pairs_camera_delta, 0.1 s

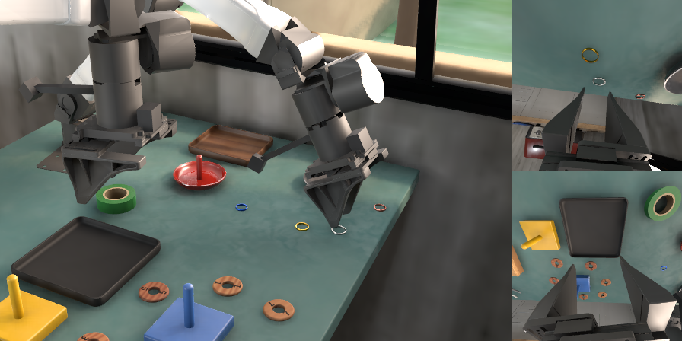R -209 15 879, 0 91 42, 25 -41 88, 75. L 123 64 1006, 42 89 20, 51 -41 76, 40. Camera 563, 2 -88 -48

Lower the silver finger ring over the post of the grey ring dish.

R: position x=+0 y=+0 z=+0 | L: position x=+0 y=+4 z=+2 rotation rx=+0.0 ry=-0.1 rz=-0.1
